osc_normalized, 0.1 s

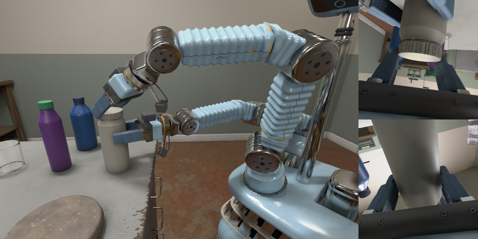R 276 643 111, 21 98 1, -98 21 0, 70. L 283 654 182, 67 37 -64, -48 88 0, 62. Camera -192 785 312, 74 -58 -34, -62 -79 0

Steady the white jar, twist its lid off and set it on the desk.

[0.000, 0.000, 0.000, 0.000, 0.000, 0.000, -0.30, -0.001, 0.003, 0.001, 0.000, 0.000, 0.119, -0.10]
